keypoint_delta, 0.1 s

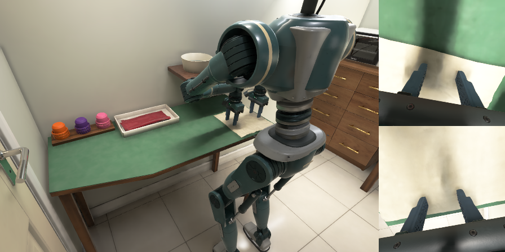R 405 608 1076, 0 100 -1, -49 1 87, 52. L 246 607 984, -2 100 0, -50 -1 86, 52. Base. Camera 1374, 1 55 84, 100 -2 0

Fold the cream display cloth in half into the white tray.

R500505500500500500500500500 L500505500500499500500499500
